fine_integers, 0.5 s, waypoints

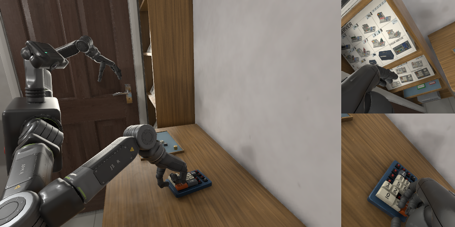R 390 -441 28, -5 0 -100, 100 -6 -5, 8, tips 18 30 107, 18 62 105, 7 43 73, -10 41 65, -22 40 59. L 405 273 310, 0 0 -100, -100 0 0, 96, tips 15 12 123, 21 -106 124, 4 -106 125, -13 -107 122, -28 -104 102. Base. Camera 118 -959 451, 46 84 -29, 87 -49 -5
39024,-44109,2766,-22568,-21329,545,773,1768,3004,10693,1824,6249,10534,658,4306,7334,-967,4053,6496,-2173,3969,5876,40453,27342,31044,22226,-22195,24,9600,1503,1196,12309,2111,-10563,12424,402,-10617,12530,-1256,-10692,12153,-2815,-10435,10223,0,0,0

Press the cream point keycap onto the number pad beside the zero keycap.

39055,-43317,4008,-21924,-21827,758,885,1766,2995,10694,1708,6535,11072,656,4322,7320,-969,4030,6533,-2073,3869,5880,40527,27247,31053,22220,-22190,18,9600,1501,1195,12310,2112,-10563,12425,402,-10616,12531,-1257,-10692,12153,-2816,-10435,10224,-19,-1,1
